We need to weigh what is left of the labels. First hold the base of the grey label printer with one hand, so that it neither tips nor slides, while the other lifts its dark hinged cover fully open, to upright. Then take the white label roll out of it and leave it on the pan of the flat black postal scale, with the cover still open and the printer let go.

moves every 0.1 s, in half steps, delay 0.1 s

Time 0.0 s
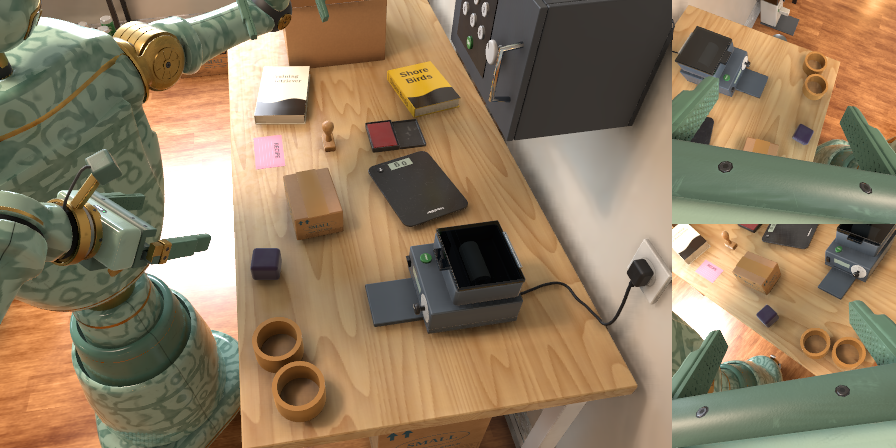C548 R443631370545562565581502442110e375648306 L478615460528565429406505467110e461644532

hold
R500504500 L500502500
R500512500e495504491 L500512500e505514496
R500524500e493510486 L501524497e508528493
R501536497e495522485 L501536497e510538492
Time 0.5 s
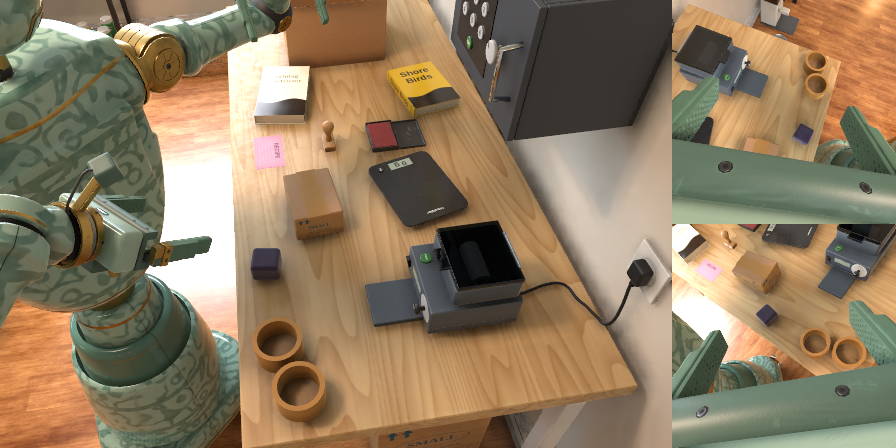C548 R443634370545562565581502442110e374649305 L478618460528565429406505467110e462647531

R501546497e496532484 L502546499e510548492
R499556498e496542484 L500554500501500502500e511558490
R500552500501500502500e499544485 L500552500e511556490
R500540500e504538488 L500542500e512544492
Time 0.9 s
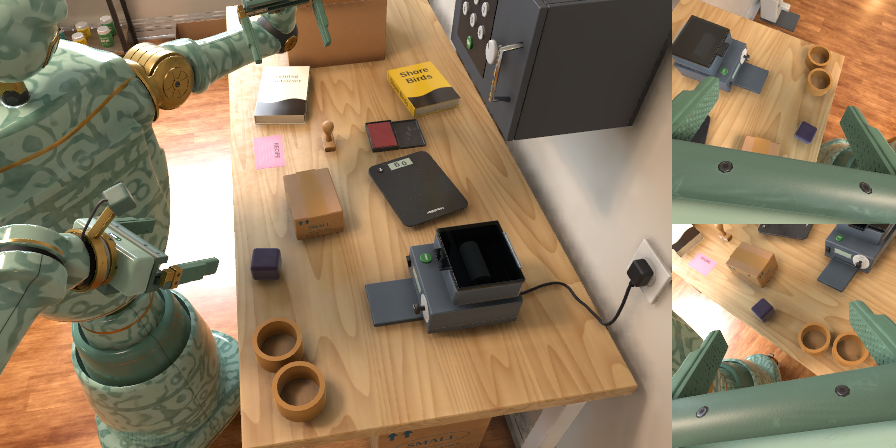C548 R443645369544562565581503442110e374657302 L479629459528565429406504467110e464659529

R500538500e506538487 L500538500e512542492
R500540500e506540487 L500540500e512542492
R500542500e506542487 L499542498e510546492
R498544501e504542488 L500544500e510546492
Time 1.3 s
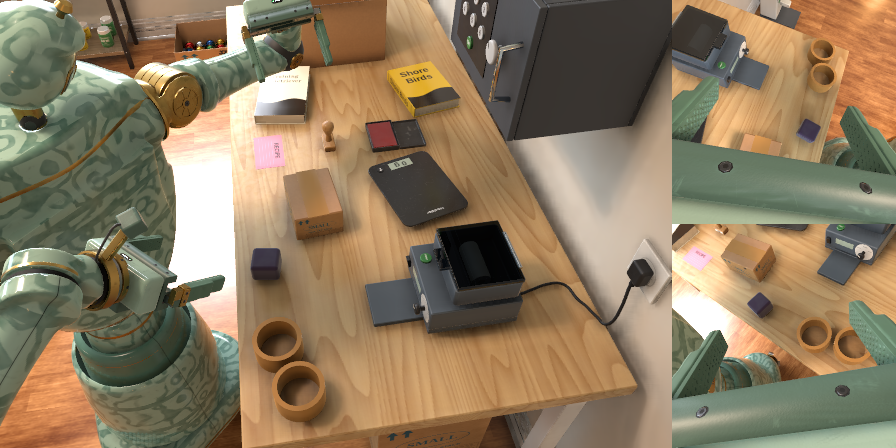C548 R444654369544562565581503442110e375665299 L479638459528565429406504467110e466668527

R498540501e506540487 L500540500e512542492
R498538501e508538487 L500538500e512542492
R500540500e508540487 L500540500e512542492
R500540500e508540487 L498540501e512542492
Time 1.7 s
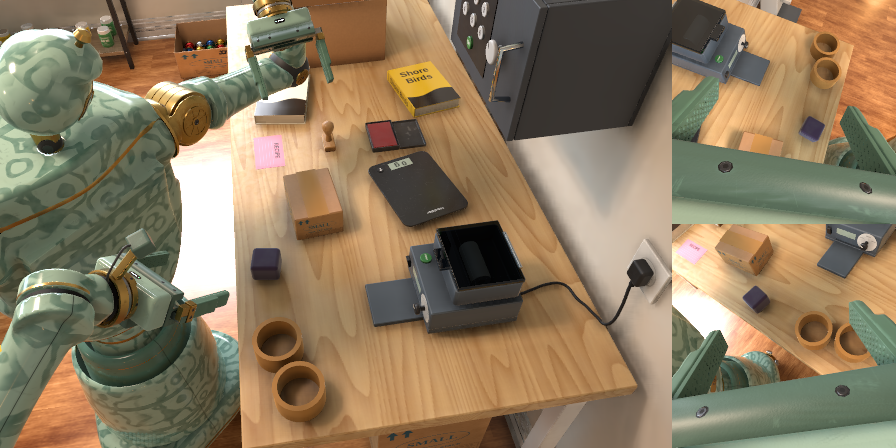C548 R444663369544562565581503442110e377674296 L479647459528565429406504467110e469678526

R498540501e508540487 L498540501e512542492
R498540501e508542487 L498542501e514544491
R498540501e508540487 L498540501e514544491
R499536503e508538487 L498538501e512540492
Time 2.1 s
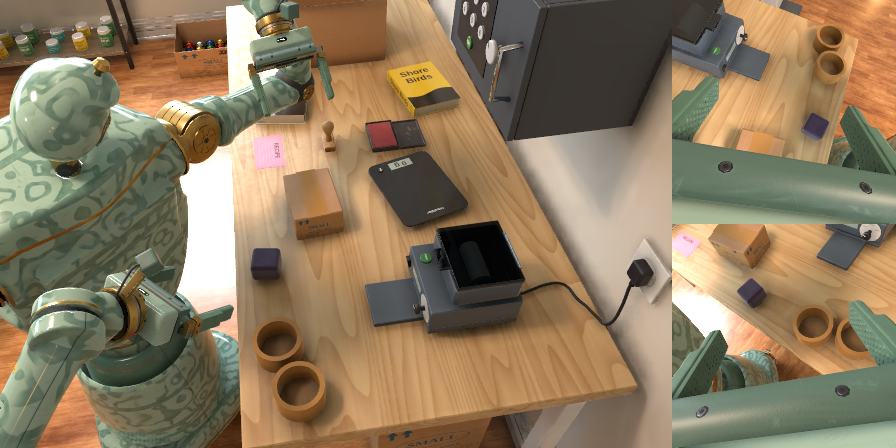C548 R444672369544562565581503442110e379682294 L479656459527565429406504467110e471687524

R497532503e509532488 L497532503e511536494
R497522503501500497500e510526488 L495524504e511526494
R496510501e509514488 L496512501499500498500e509514497
R496502501e505504496 L496504501
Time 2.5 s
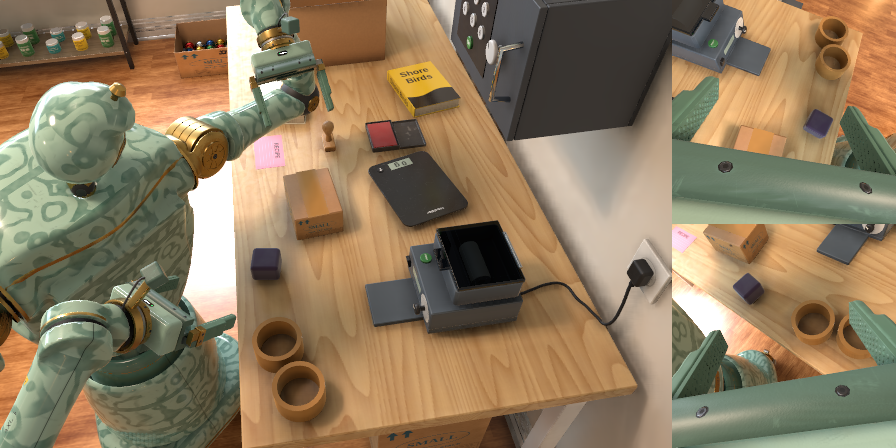C548 R443677369545562565581503441110e381687291 L479661460528565429406505467110e474693522

Re500498500
hold
hold
L501500497
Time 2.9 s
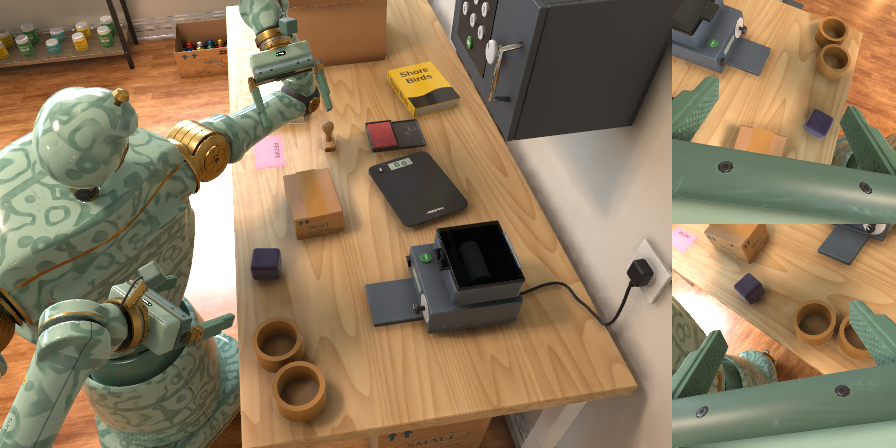C548 R443677370545562565581502442110e381687291 L478661460528565429406505467110e473693522

R505504502498500501500 L506500494500498500500
R515508507497500503500 L515500484502494499500
R538518516496504508500 L533502467504488501500
R560530525495506510500 L553506447504482501500
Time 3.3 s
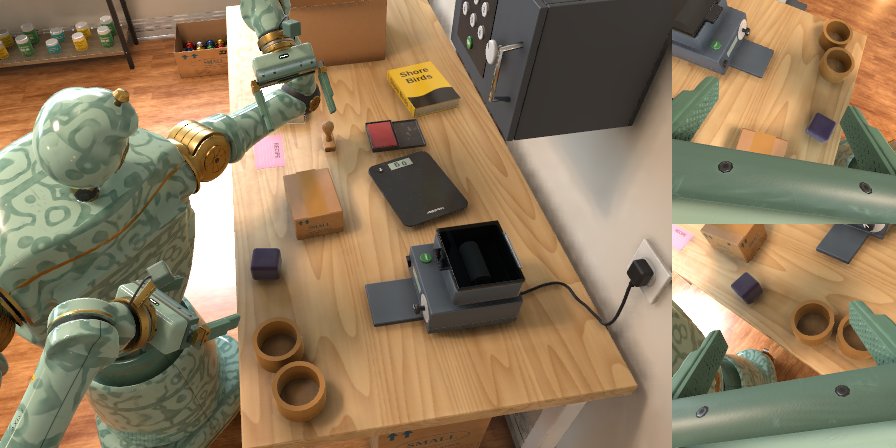C548 R447679371544564563580504441110e385686293 L482661456531566431407505463110e474691522

R580538533494508513481 L568510435504478501481
R589540536494510513500 L572516429504476501500
R594538536495512510469 L571520430503476501465
R593536535494512508500 L567524433500476500500
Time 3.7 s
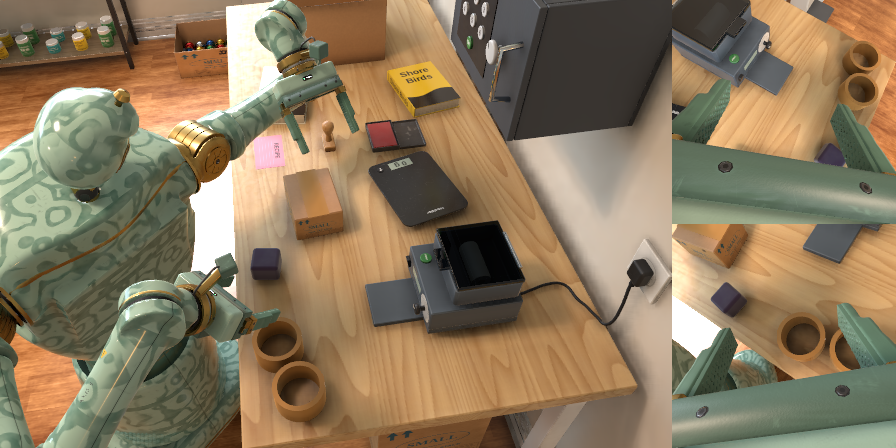C548 R465687378541570558576509436071e400684301 L497664441541569440415506448070e475681522

R595536534496512508478 L564528437497478499479
R599534533498514507500 L561534440495480498500
R600532530499516503477 L559540445493484498477
R600530530500516500500 L556546448490486497500
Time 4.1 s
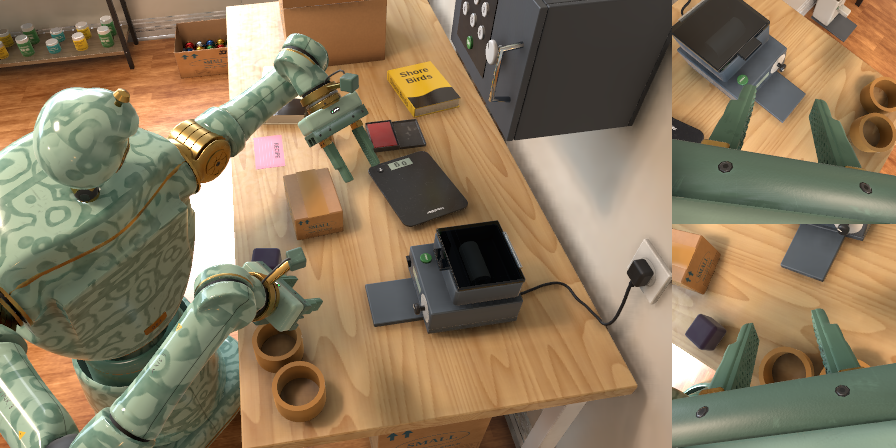C548 R486695385542574553569512429025e413683313 L510671428549568446423505436026e477672520

R601528527501518497475 L553552453488488496474
R603528527502520493500 L550558456485490495500
R605528526502520489500 L548566462480494492500
R606528523503522484500 L544574467474498488500
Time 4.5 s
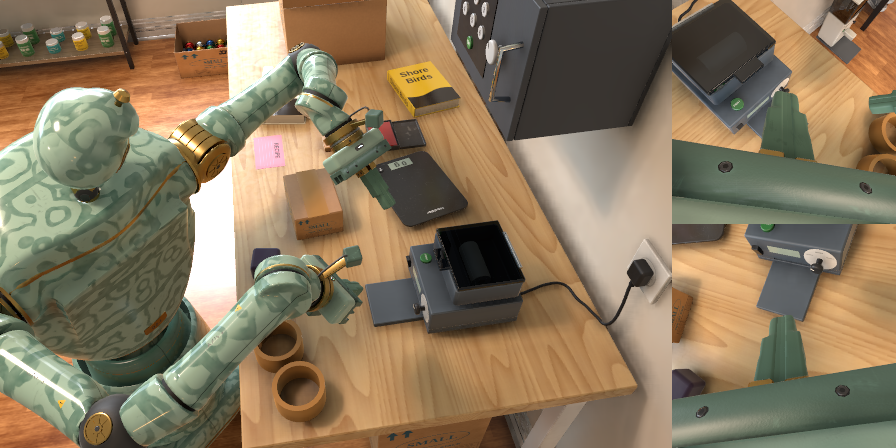C548 R508701390550572548560511421000e423684327 L522684419555561443428501431000e479672518

R598526518505524479500 L538578476471504485500
R586522514505524473500 L531576485470508481500
R568518507503524471500 L521568493471510479500e466584525
R554516504503522471500 L513558502473512478500e459580521
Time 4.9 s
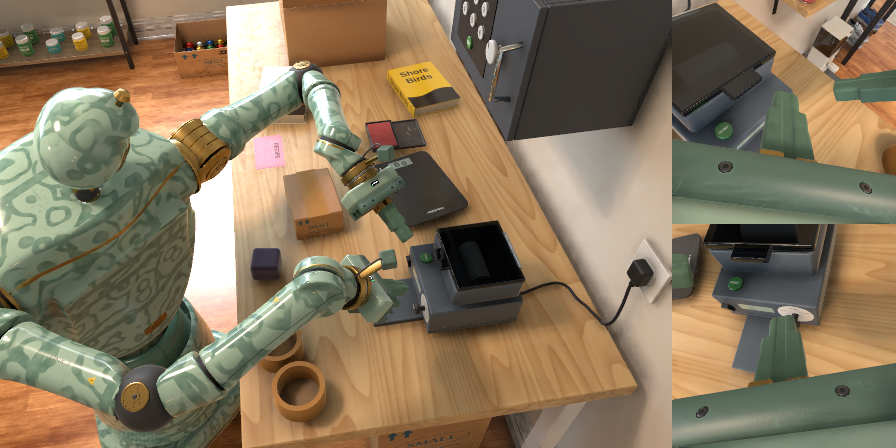C548 R527707393568561540547505412000e427689338 L529700415559541430425496434000e475687522

R537512502502516476500 L508544506476512481500e460566519
R520508501502510482500 L504528505485508486500
R508504499502506489500 L501516504491504493500
hold
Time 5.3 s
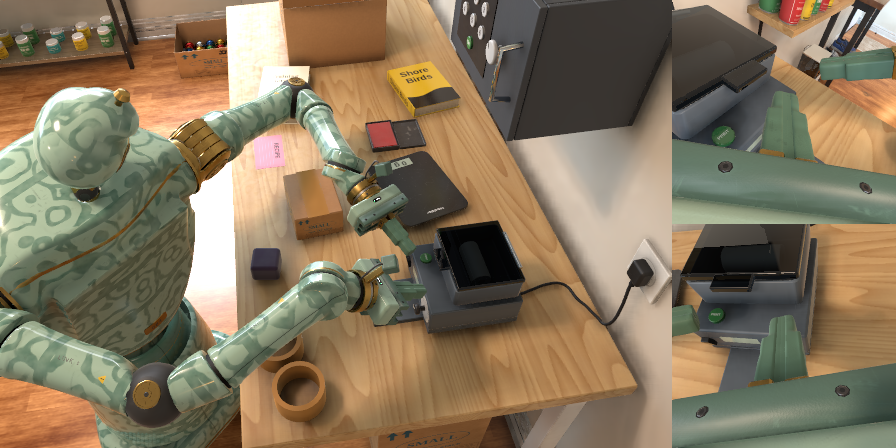C548 R532709393579551534539500408000e427694340 L530707416557526422420496440000e469697525

hold
hold
hold
R507506502 L506510498e502510495
R515514505498500501500 L511522494e505522490
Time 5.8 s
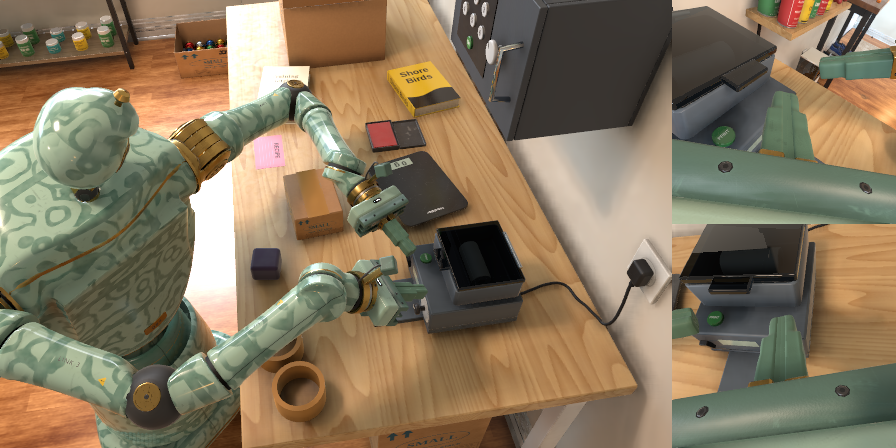C548 R533709393579551534539500408000e427695341 L531707416557526422420496440000e469698524

R525528510e509498531 L520532491498500501500e508528487
R531538510499498498500e510500539 L525538487497500503500e512532481
R526540508e507508538 L527530486e512532479
R517538507499498498500 L526520489499500503500e512528479
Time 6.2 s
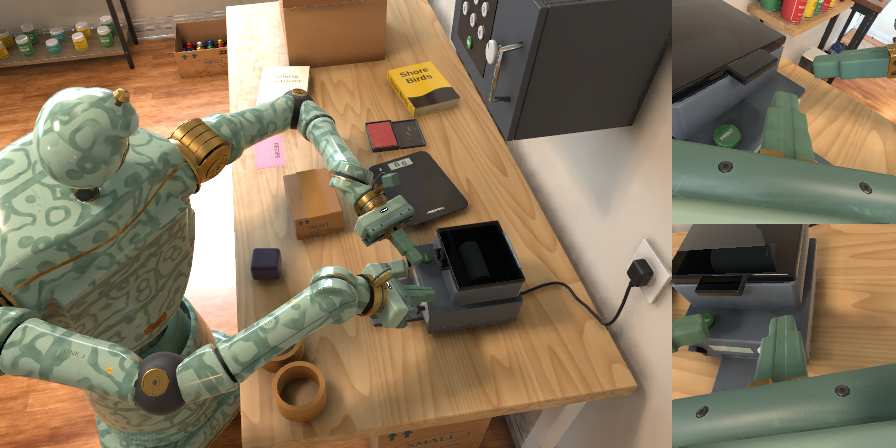C548 R538716395579551534540499408000e429695348 L536715413557526422420494440000e471705520

R510534505497498499500 L527512492499498503500e514514485
R507528502 L526504497e514498491
R502518499499500498500 L518500502498500501500e509494495
R498510501 L510498503
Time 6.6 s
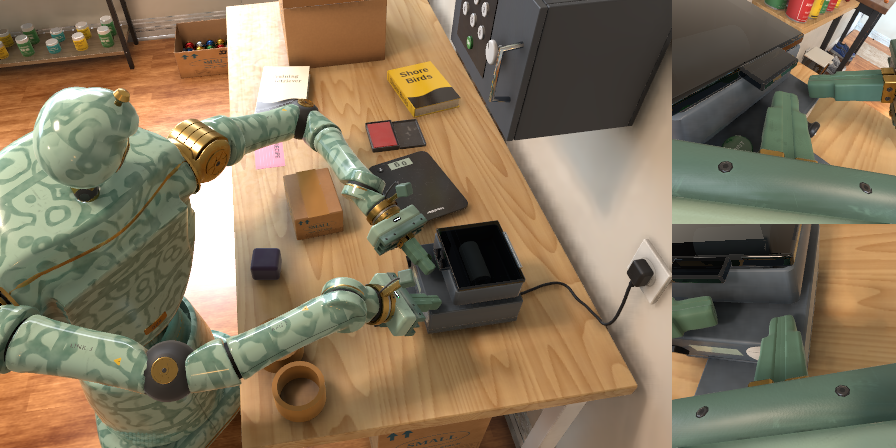C548 R541722395579550535541498409000e429698352 L541717412557526422421493439000e474706518

hold
hold
hold
hold
L500492500
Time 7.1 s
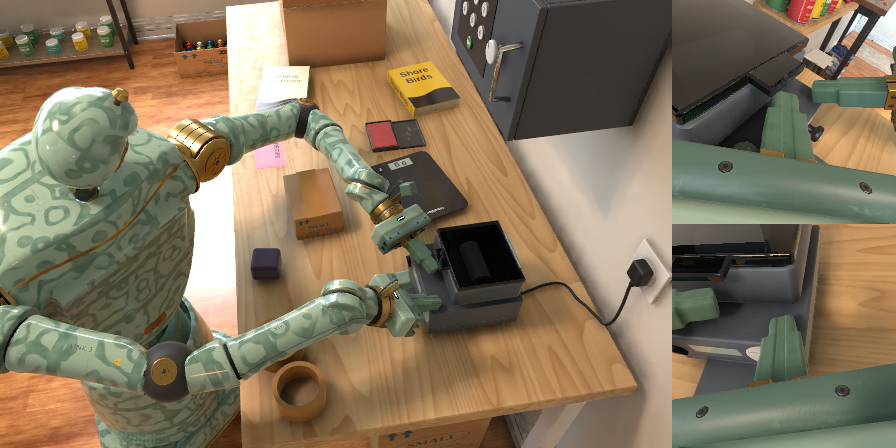C548 R541722396580549535541498409000e429698352 L542717412557525422421492439000e474706518

L500480500
L500468500
L502456499
L508442499504496499500
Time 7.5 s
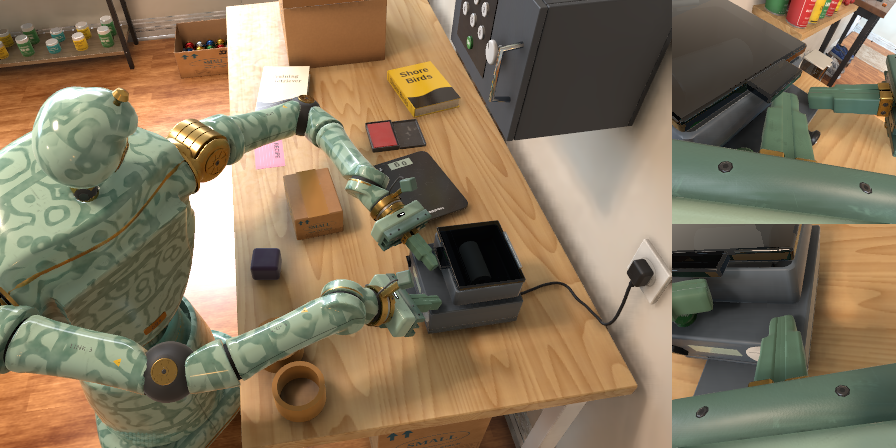C548 R541722396580549535541498409000e429698352 L542712412557525422421492439000e475702519

L515432501507492495500e520456497
L527426503509488490500e524462489
L540422505513486489500e529480479
L555424506514484486500
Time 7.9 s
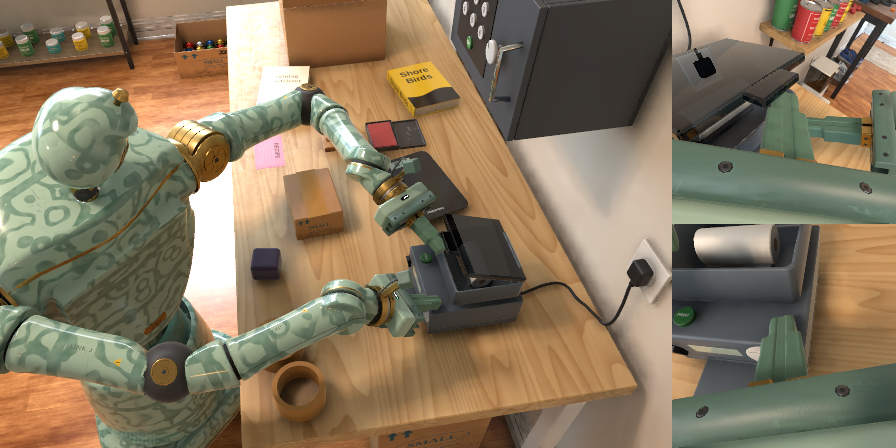C548 R541722396580549535541498409000e429698352 L546697413564527428425499434000e480695516

L564432507516482486500
L573442508516482486500
L580450510515482484500
L583464513514482485500
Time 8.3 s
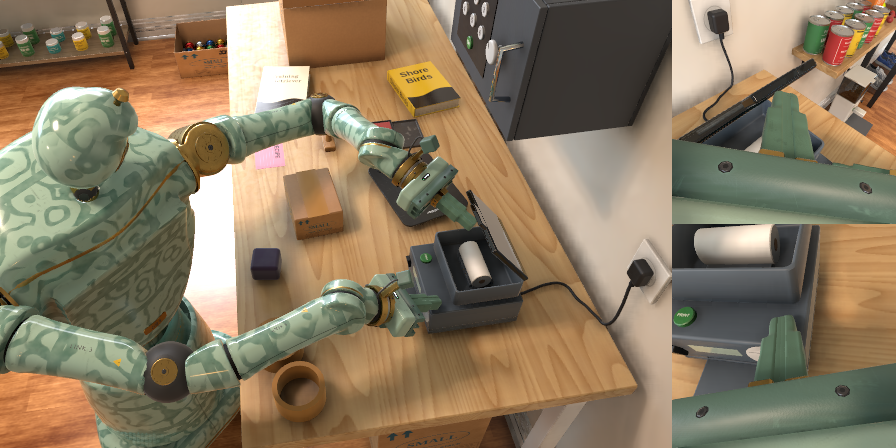C548 R541722396580549535541498409000e429698352 L560684415575528440435514426000e489698505

L583476513510484488500
L572490510507488491500
L557498509506492494500
L536500506
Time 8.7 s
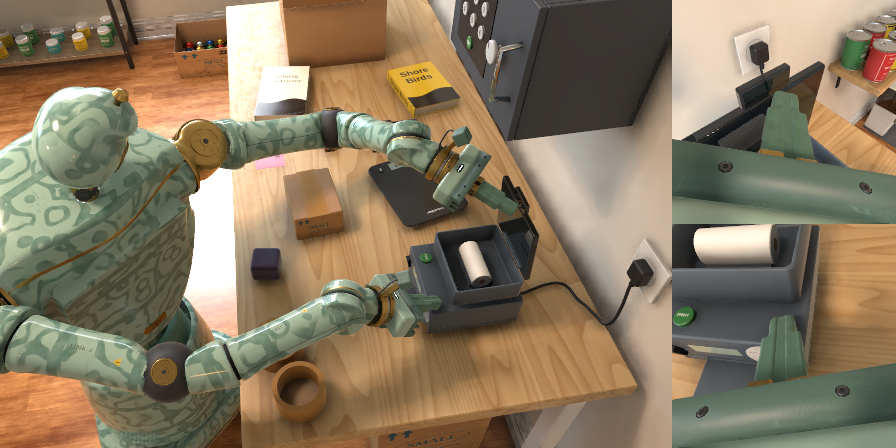C548 R541722396580549535541498409000e429698352 L576679417582526449444525421000e494699496

L521500505501496497500
L510500503
L504500501
L502500499
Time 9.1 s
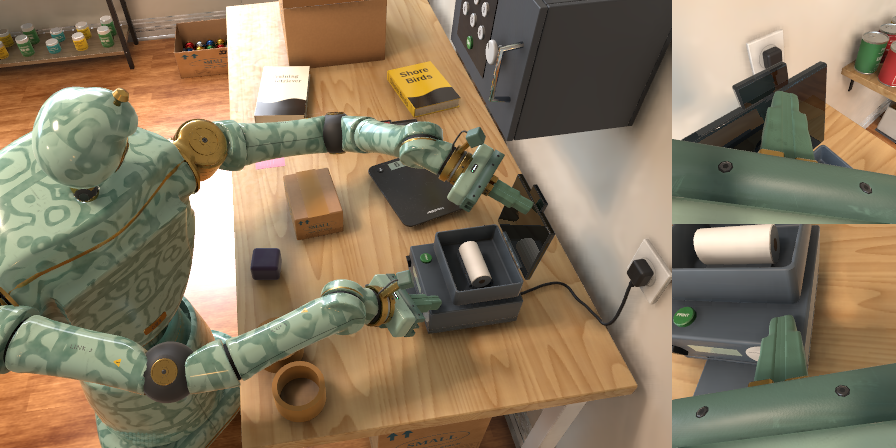C548 R541722396580549535541498409000e429698352 L580679418584526451446527420000e494699495

hold
L497502499500502500500
L490504497501506504500
R497506499 L481508494505512507500
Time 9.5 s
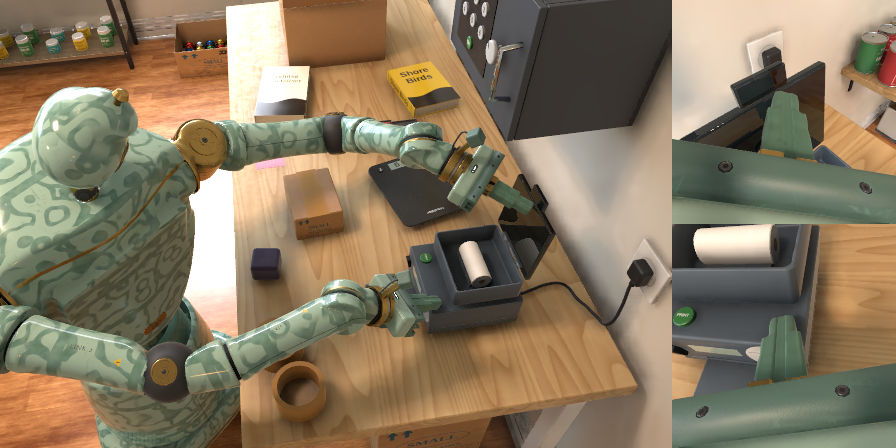C548 R541722396580549535541498409000e429698352 L579680418583526450444526421000e494699496

R488486496498500505500 L468516488507520513500
R479466495496500508500 L457524488508528516510
R466448493498500507500 L454528489511532517507
R457446494498500505500 L455532493511532517514
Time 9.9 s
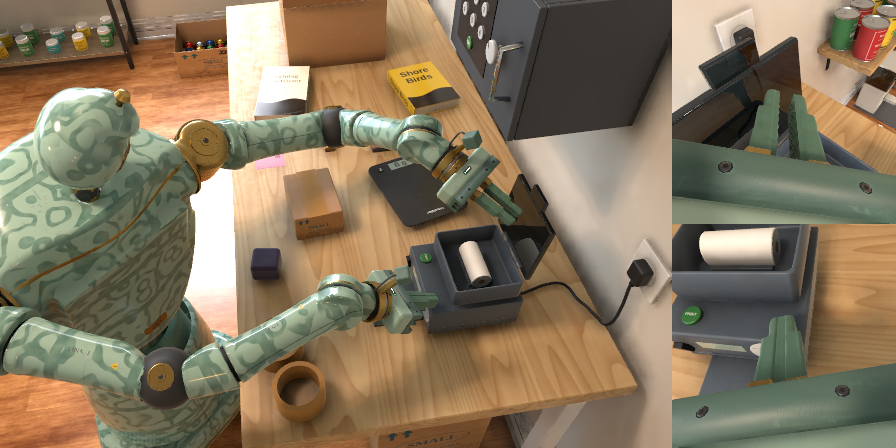C548 R537716395578553534541498409000e429695346 L572684415569537438429524434003e493696500

R450452490498500505500 L462538495511532519500
R443458491498500507530 L466542500511532519539
R435460489498500507500 L470542504509532520500
R426462488498500505540 L473544508509532520514
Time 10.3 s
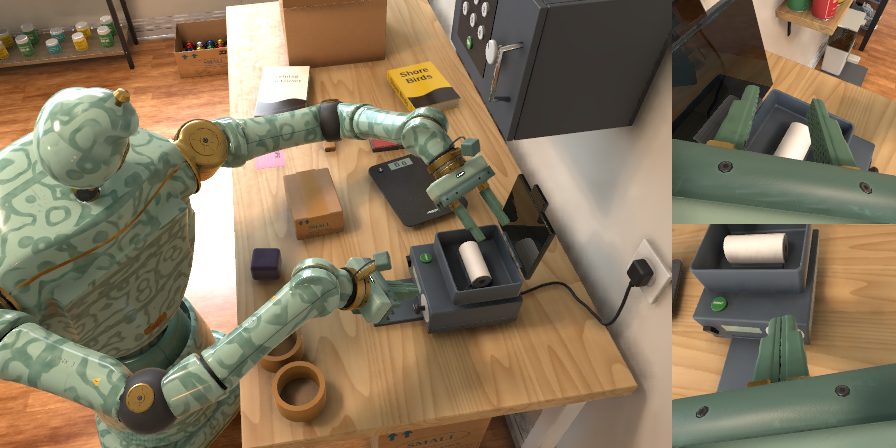C548 R525706393576556533541498409029e425690334 L564693415548551428413518454044e492695502

R419468487498500505540 L478544510511532519500
R412472485498500507540 L482544509511532517500
R414480486498498507532 L487540511508528516500
R421486488498498505530 L490534512507524514500
